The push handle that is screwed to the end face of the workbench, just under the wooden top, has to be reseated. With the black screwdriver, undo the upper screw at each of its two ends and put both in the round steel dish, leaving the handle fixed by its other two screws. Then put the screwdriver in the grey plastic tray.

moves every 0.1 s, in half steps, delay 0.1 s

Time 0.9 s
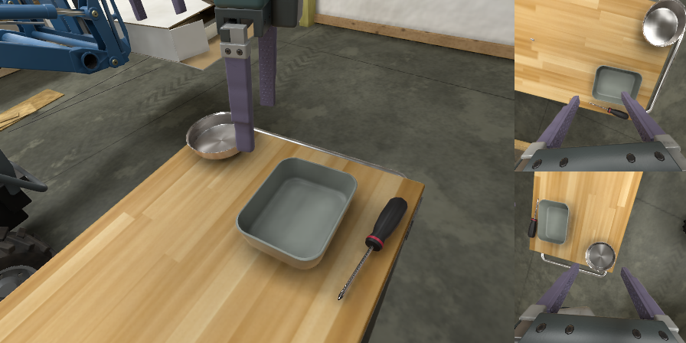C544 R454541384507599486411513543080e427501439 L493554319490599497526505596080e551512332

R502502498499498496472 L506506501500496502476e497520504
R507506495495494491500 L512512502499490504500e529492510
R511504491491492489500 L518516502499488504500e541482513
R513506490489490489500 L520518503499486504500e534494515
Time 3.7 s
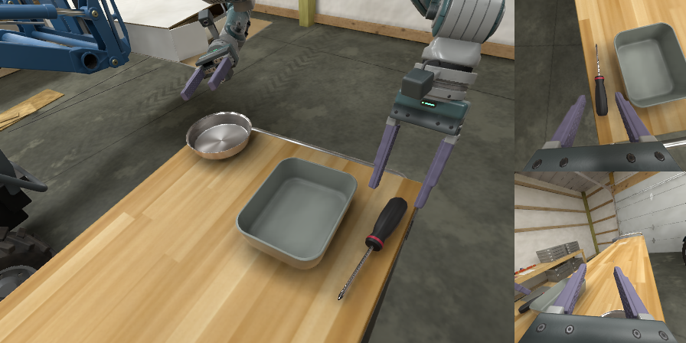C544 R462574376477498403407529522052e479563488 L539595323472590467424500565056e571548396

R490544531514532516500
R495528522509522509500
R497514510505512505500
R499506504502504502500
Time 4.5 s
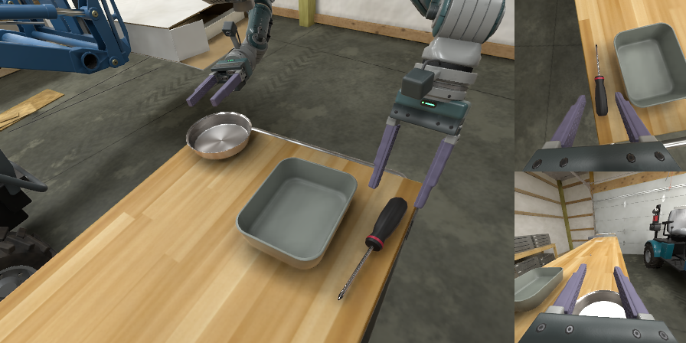C544 R461582382456503410411516543052e493561487 L539595323472590467424500565056e571548396

L499518496
L497534494
L495546493500498500500
L495552493
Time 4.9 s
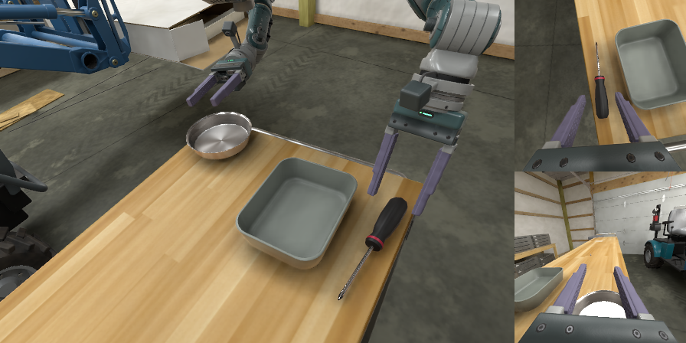C544 R461582382456503410411516543052e493561487 L539600322472590467424500565056e570549395

L495550495
L498544498
L500538500
L500526500
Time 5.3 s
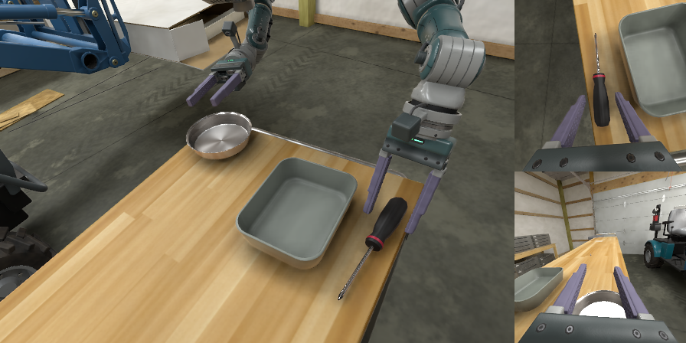C544 R461582382456503410411516543052e493561487 L538609321472590467423500564056e567552395

L500516500
L500508500
hold
hold
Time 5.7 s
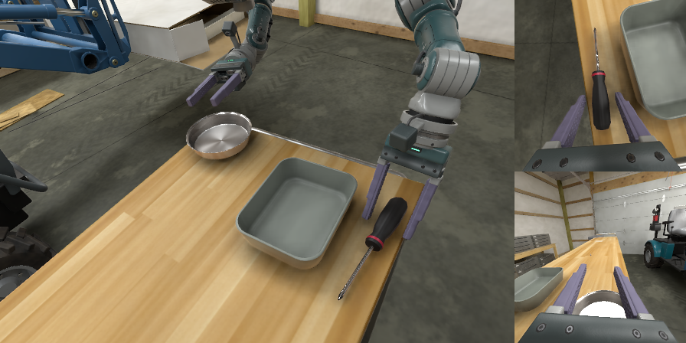C544 R461582382456503410411516543052e493561487 L538613321472590467423500564056e566553395

L500500500500500500460
L500500500500500500460
L500500500500500500460
L500500500500500500460
L500498500500500500460
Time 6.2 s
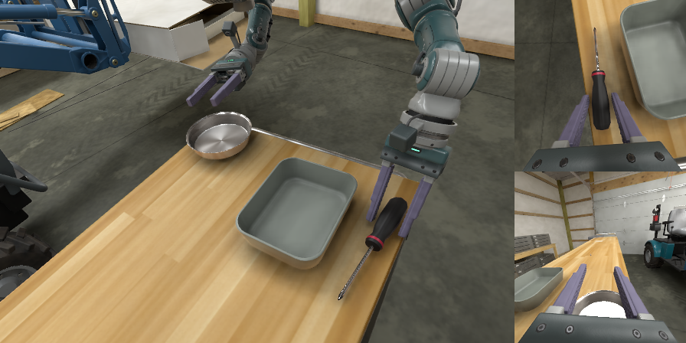C544 R461582382457503410411516543052e493561487 L538613321472590467423500564038e566553395

L500500500500500500465
hold
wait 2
L500492498
L500482500
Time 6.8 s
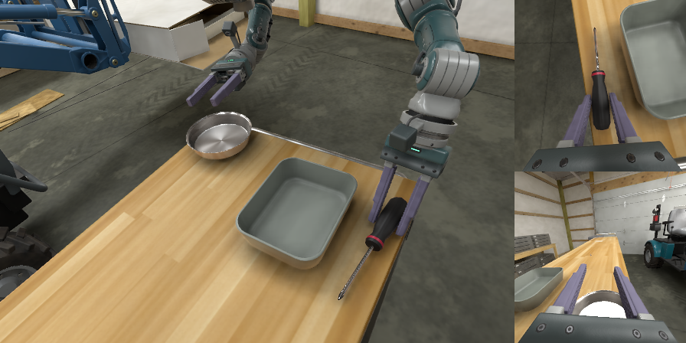C544 R461582382457503410411516543052e493561487 L538613321472590467423500564034e566553395

L498464500
L494450503499500504500
L477436507501500510500e508494501
L458430515504502517500e504498501
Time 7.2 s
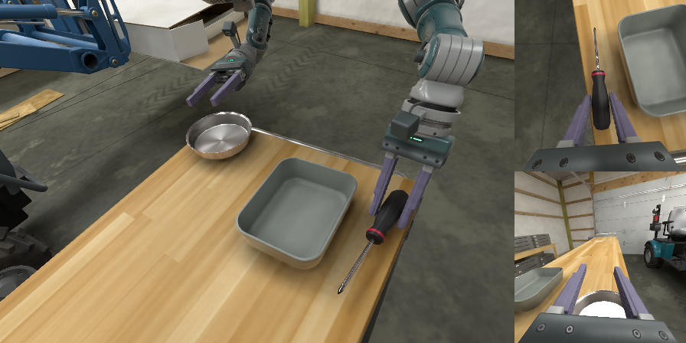C544 R461582382457503410411516543052e493561487 L537607321472590466423500564034e568552395

L430430523507502525500
L411434531508502533500
L398442539511500540500
L391446542512500544500
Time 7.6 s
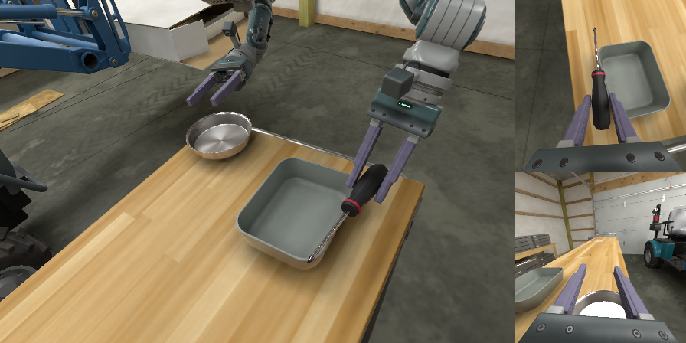C544 R461582382456503410411516543052e493561488 L526593326458586470425486564034e568552396

L387454545516500545500
L387462547518498545500
L386468551520496545500
L388472556522496547500
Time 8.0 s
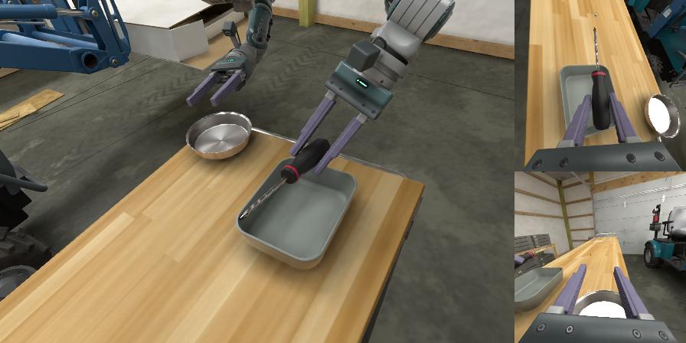C544 R461582382456503410411516543052e493561487 L504584335435573478432458561034e562556398

L387472558526496546500
L389474558530496546500
L391476560534496545500e467502532
L395486561536494545500e491494525
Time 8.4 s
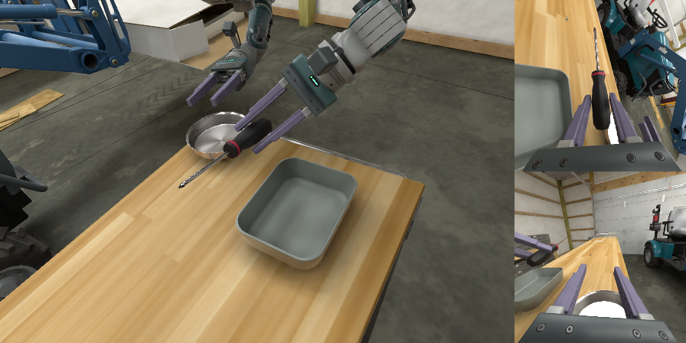C544 R461582382456503410411516543052e493561487 L482579346416553486448430549034e551559405

L399500561539494541500e502492516
L403514560541494540500e499498508
L416524555540496534500e496502497
L433528546535496527500e495506491
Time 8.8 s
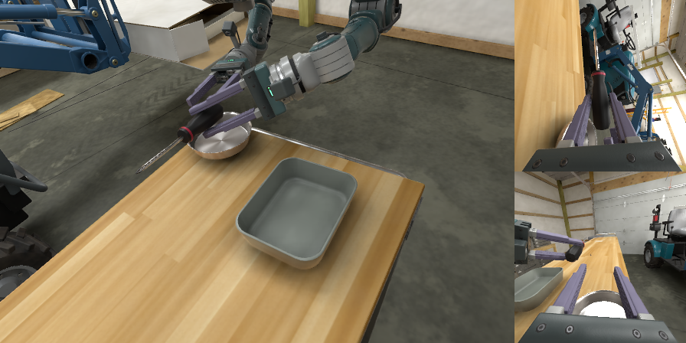C544 R461582382456503410411516543052e493561487 L462578358405529494470408525034e549558409

L453526532526498518500e491506493
L471518520517498510500e488504498
L487510510
hold
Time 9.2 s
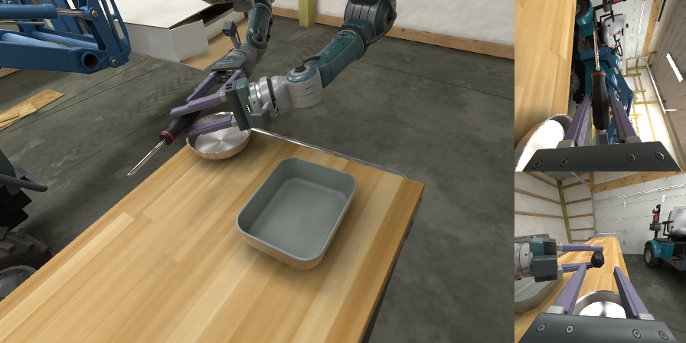C544 R461582382456503410411516543052e493561487 L451582366401516496484402506034e547560408

hold
hold
hold
R497500492
R490500481
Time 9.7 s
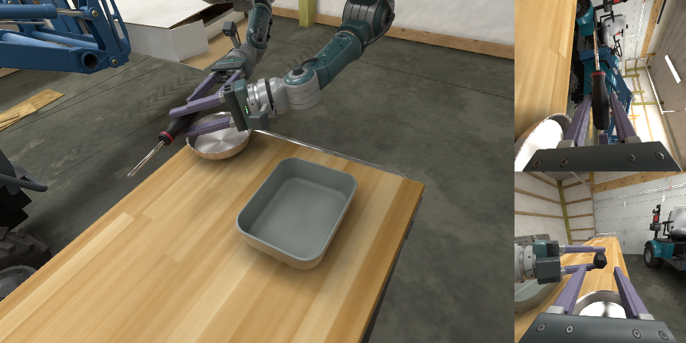C544 R461582382457503410411516543052e493561487 L451582366401516496484401505034e546560408

R483500463
R475500448
R472500438
R471500434
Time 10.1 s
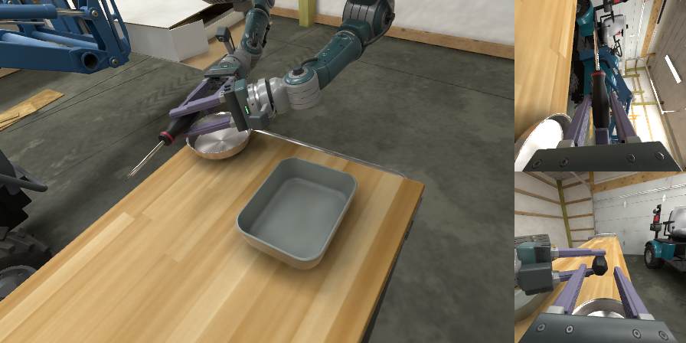C544 R457582374456502410411516543052e492563481 L451582366401516496484401505034e546560408

R469502433
R468502435
R471502442
R477502448
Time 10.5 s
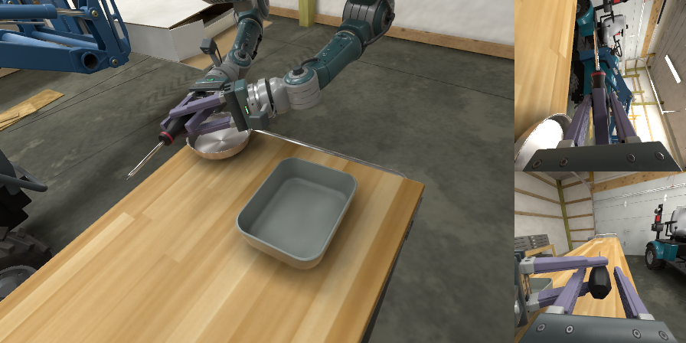C544 R450582361456502410411516543052e488565469 L451582366401516496484401505034e546560408

R485502464
R491502479
hold
hold
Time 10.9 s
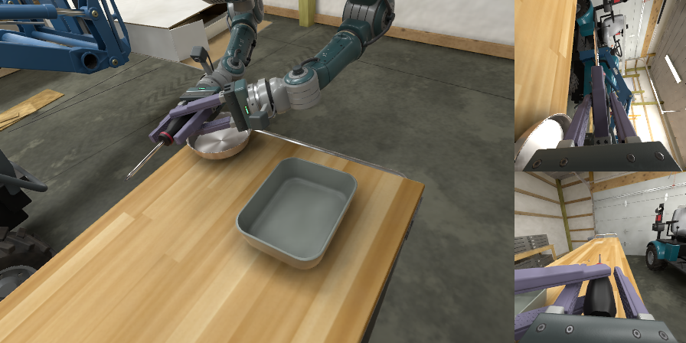C544 R447582354456502410411516543052e484564461 L451582366401516496484401505034e546560408

R500500500
R500500500500500500460
R500500500500500500460
R500500500500500500460
R500500500500500500460
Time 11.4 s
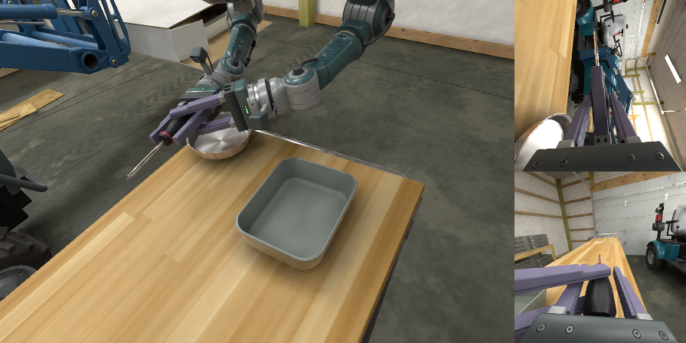C544 R447582354456503410411516543044e484564460 L451582366401516496484401505034e546560408

R500500500500500500460
hold
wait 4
L500500500502500500514
hold
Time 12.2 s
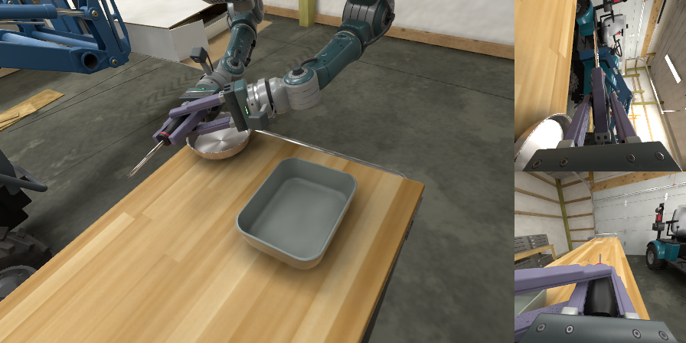C544 R447582354456503410411516543030e484564460 L451582366401516496484401505034e546560408

hold
R500498500
hold
hold
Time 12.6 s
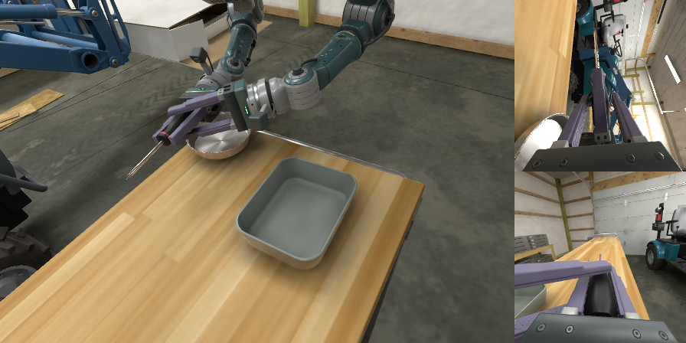C544 R447582354456503410411517543030e484564460 L451582366401516496484401505048e546560408

L506500501
L514498500
L530496500
L548492502
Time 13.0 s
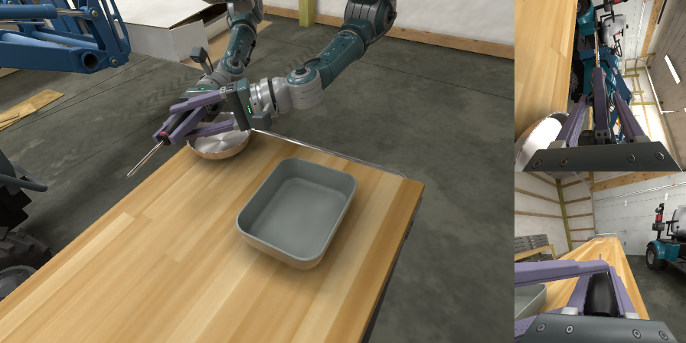C544 R447582354456502410411516543030e484564460 L452582366401516496484401504048e547559408

L562490504
L566490505
R497500504 L556492505494502501500
R493500509 L537498509488506500500
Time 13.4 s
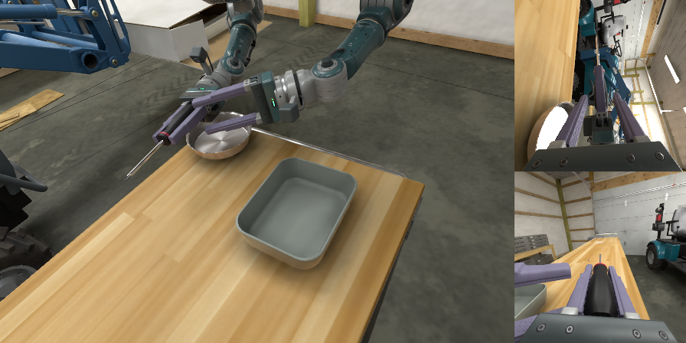C544 R447582354457502410411516543030e484564460 L464581367401516496484401504048e555555411

R481498522 L517504520474514499479
R465496538500498500500 L505510535456522496500
R448496556500498502500 L499516550436532496500
R434494572502498502500 L498522560418540495500
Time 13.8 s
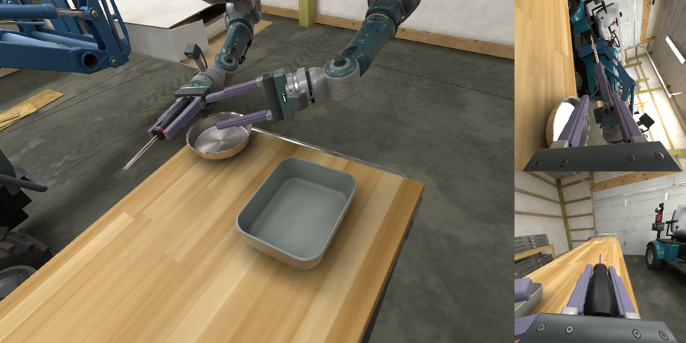C544 R443582360457503410411516543030e482565464 L468581371402517503484405528039e558553411

R427492581501498504500 L499528566408546494500
R424492585 L501530569406546492500e510492503
R422492586501498504500 L503530569404546491500e511488508
R422492586 L503530569404548493500e513486510
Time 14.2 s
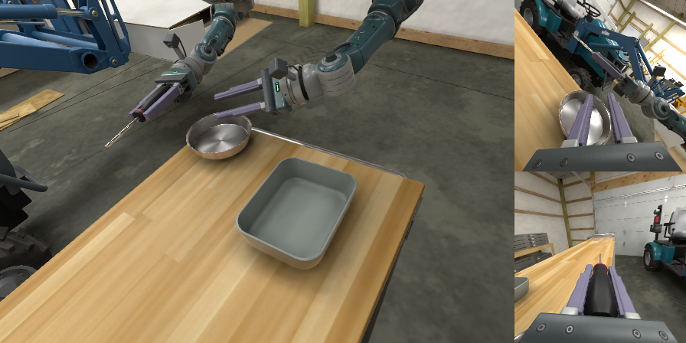C544 R429581376459503409410514541030e473565479 L468587384406528519498440580027e560552411

R429492579502498502500 L503530567404548493500
R438494568 L502530563404548491500
R450496554500500502500 L502528559410544492500
R467498536500500502500 L502526549422538494500
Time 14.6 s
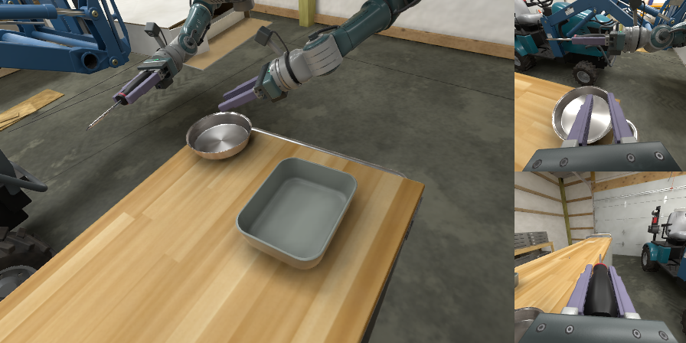C544 R416579391460503408409513540030e458558494 L469593397415547524526499596027e563549413

R481498520 L503520539440530496500
L503514525458522496500
R498500502 L502508512476512497500
hold
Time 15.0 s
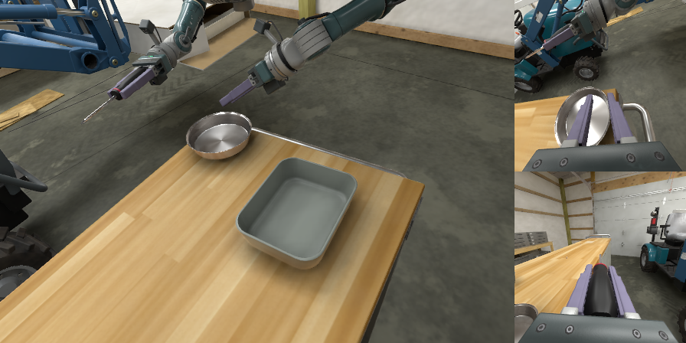C544 R413579395460503408409512540030e453554498 L469596404420557519544534583027e564545417

L500500502
hold
hold
L500510500
L500520500
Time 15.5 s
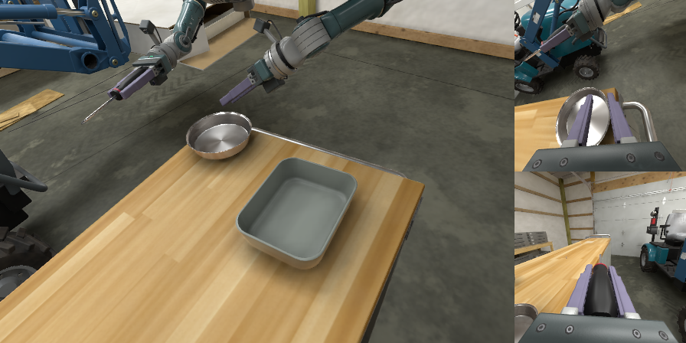C544 R413579395460503408409512540030e453554498 L469596405420558519545535582027e564545418

L500530500
L500536498
L500538498
L500536500
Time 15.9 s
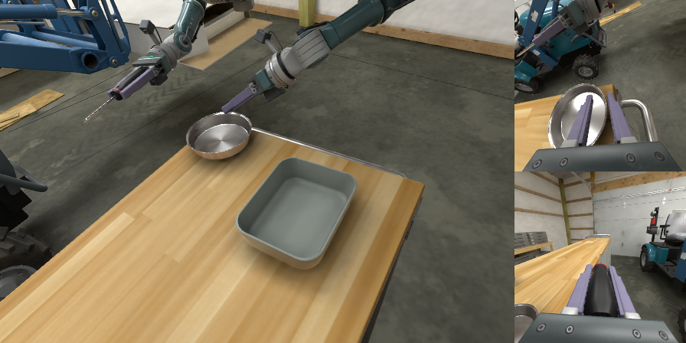C544 R413579395460503408409512540030e453554497 L469602405420557519545535582027e564547415

L500528500
L500520500
hold
hold
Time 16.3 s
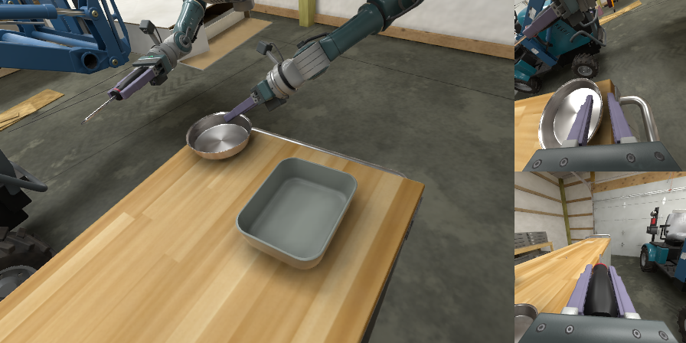C544 R413579395460503408409512540030e453554497 L469607404420557519545535582027e563549412

hold
L500500500500500500473
hold
hold
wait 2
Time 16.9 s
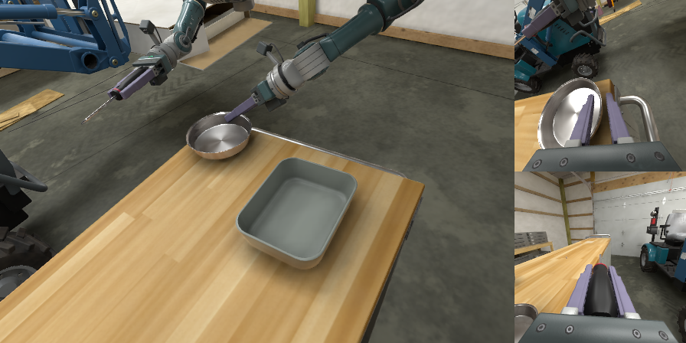C544 R413579395460503408409512540030e453554497 L469608404420557519545535582017e563549412

hold
hold
hold
hold
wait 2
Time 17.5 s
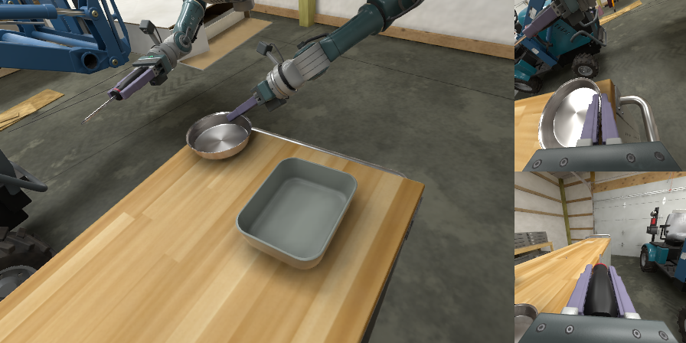C544 R413579395460503408409512540030e453554497 L469607404420557519544535582004e563549412

Le503502490
Le509504479
R504500503 L500498502
R511502506 L500494500e507502491
R526506514499502496500 L502482502e508496499
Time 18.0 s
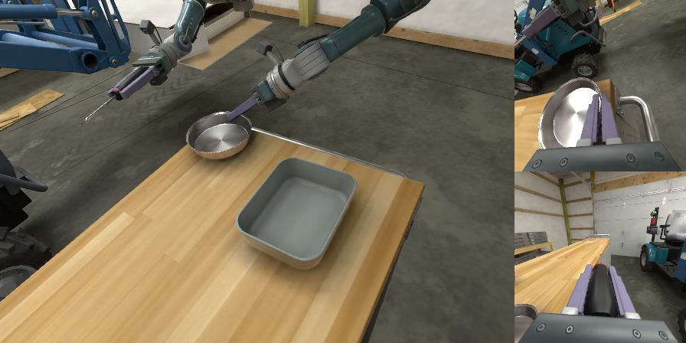C544 R413579395460503408409512540030e453554498 L469607404420557519545535582004e565549410

R547510524497504494500 L507470505500502502500e514488502
R568514535493506491500 L519458513499504506500
R585516544491506489500 L539454525498510512500
R591518546491506489500 L556458538500514514500
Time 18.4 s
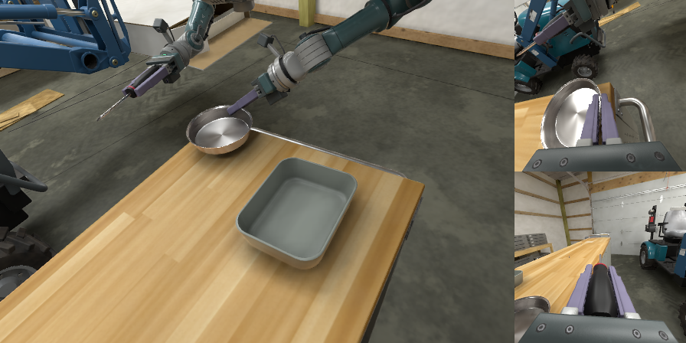C544 R421581399458503409411516542030e460555502 L471603406420557520545535582004e567547410

R581516543493506489500 L567472543502516516500
R572514538495504491500e545492522 L567480545502516516500
R566512533495504491500 L565488545502514512500
R561512530495504493500 L563498543503514506500
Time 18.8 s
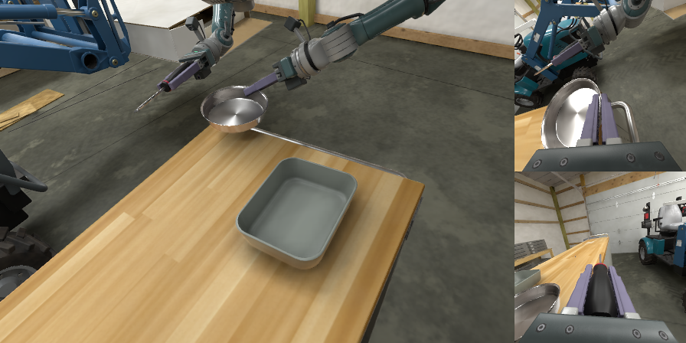C544 R437584407454501411414525545030e470553508 L483596413417548528549540578004e580538394

R555512529495504493500 L564510535502512500500e469504351
R553512527495504493500 L567514529500512500500
R568514535493504491500 L577514543500514500500
R585518544493506489500 L591518557500518498500
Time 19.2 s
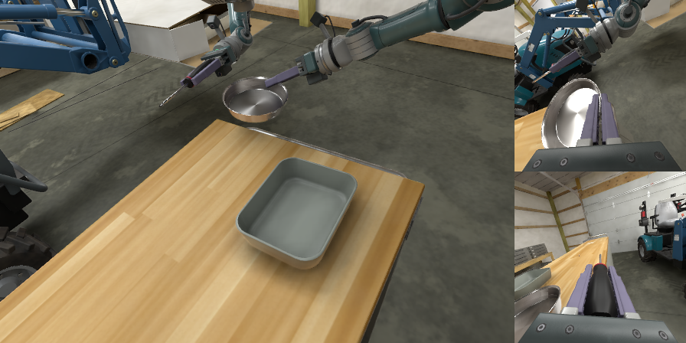C544 R449586413452501412417530546030e476552510 L495597421419546536555540574004e577537367

R596520551492506487500 L602530564499520492500
R600522554492506487500 L604540564496518487500
R598520553492506487500 L595546557494516487500
R598522551494506487500 L582546549494512487500
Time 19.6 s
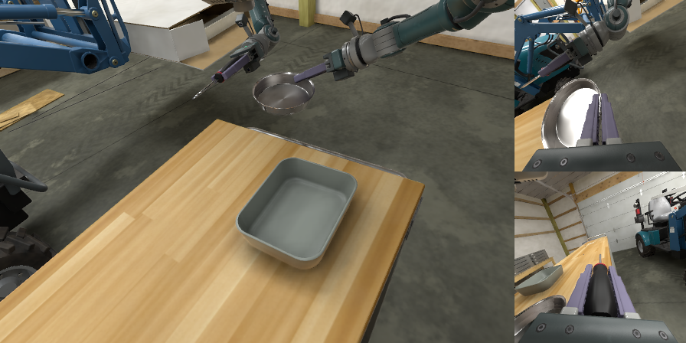C544 R467590422448500414421539548030e484551511 L514602432425550544565538566004e577537366

R591520546493506489500 L560540534493510489500
R577516541493506491500 L539528523495506491500
R555510527495504493500 L519514511497504496500
R534508517497502494500
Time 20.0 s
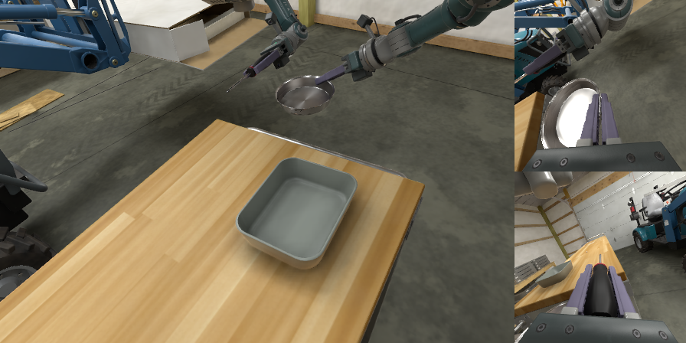C544 R485594432445500417427547549030e494551507 L528610439433557547572535560004e578538371

R517504508 L500500500
hold
hold
hold
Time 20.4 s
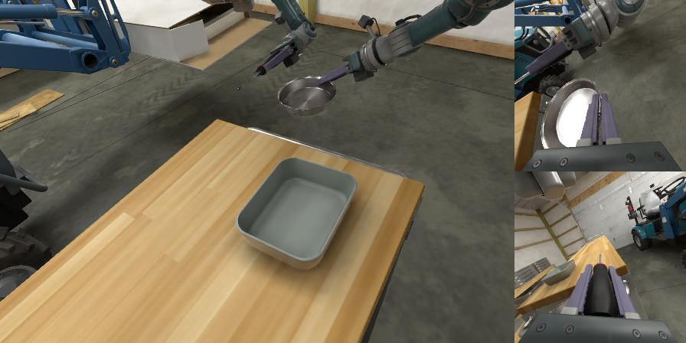C544 R490594434444500417428550548030e497551506 L528611440433558547572534560004e578538372

L500498500498500502500
R500502500
R500506500 L500504500
R500518500e506514499 L500518498e498518498
R500532500e504530501 L500532498e500534498
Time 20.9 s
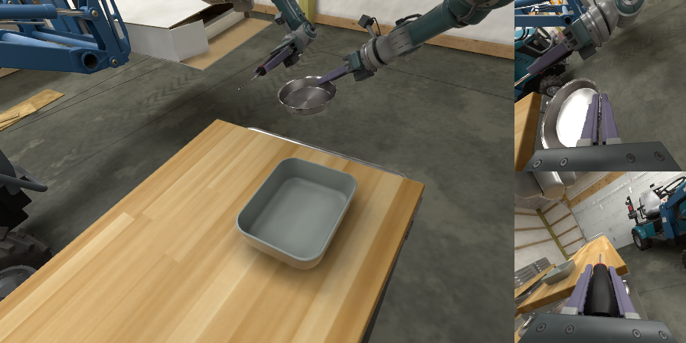C544 R490595434444500417428550548030e497551505 L528611440433558547572535560004e578538372

R500548500e502546500 L500546500e500546498
R500556500e501552492 L500554500e498552502
R500554500e501550494 L500554500e496552501
R500546500e500546498 L500546500e500546500
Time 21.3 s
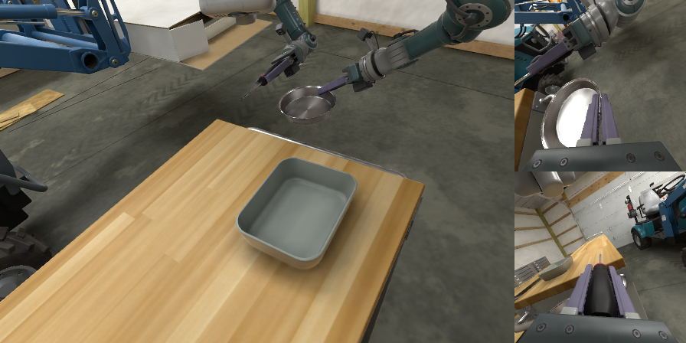C544 R490604434444500417428550548030e497559505 L528620440433558547572535560004e577547372

R500546500e500546500 L500546500e500546500
R500546500e502546500 L500544500e500544500
R500544500e502544500 L500544500e500544500
R502540500e500542502 L500540500e502542500
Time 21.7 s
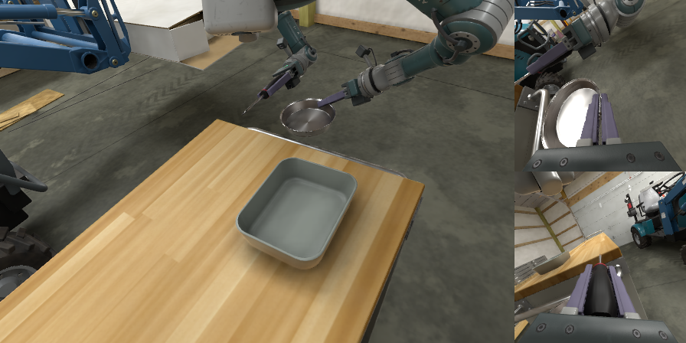C544 R489613434444500417428550548030e497568504 L528629440433558547572535560004e577556372

R502542500e500544502 L500542500e502542500
R500544500e500546500 L498544500e500544500
R500544500e500544502 L500542500e500544498
R500536500e499540506 L500536500e504540497
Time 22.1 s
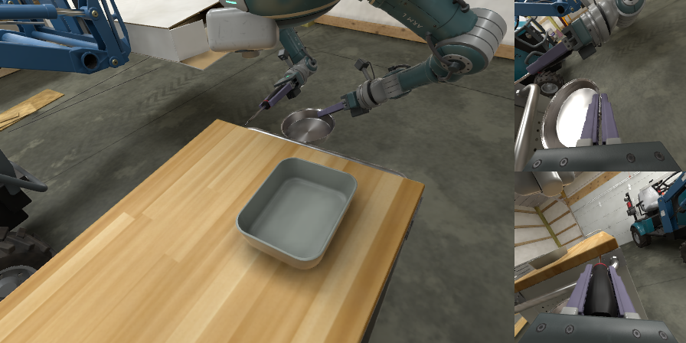C544 R490622434444500417428550548030e498577504 L528638440433558547572535560004e577565372

R500524500e498530512 L500524498e506528497
Re499516508
hold
hold
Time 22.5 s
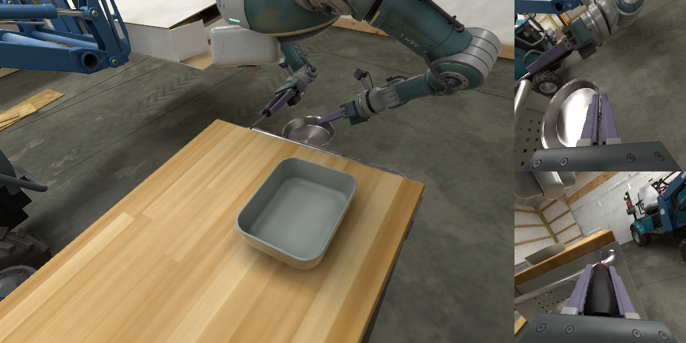C544 R490627434444500417428550549030e497583506 L528643440433558547572535560004e578571372

R500502500
hold
hold
L494500501
L482498502
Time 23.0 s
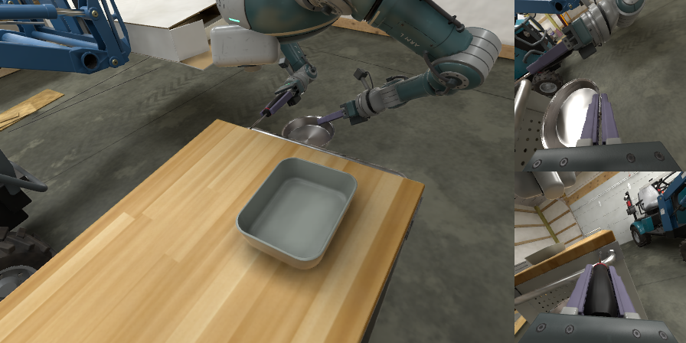C544 R490627434444500417428550548030e497583506 L528643440433558547572535560004e578571372

L462498501
L444498499500500502500
L430500499
L421500500
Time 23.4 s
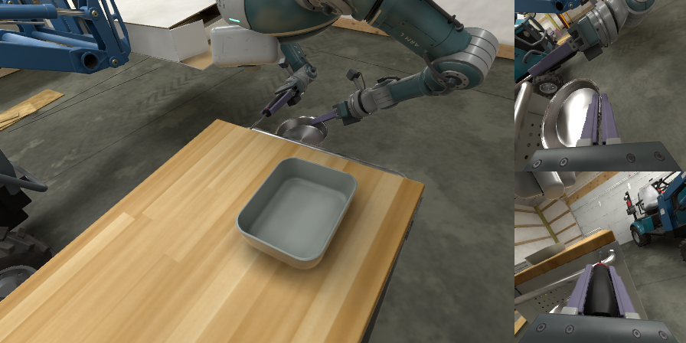C544 R490627434444500417428550548030e497583506 L522643440433558547572535560004e578571373

L419498501
L417496501
L424496498
L432500495
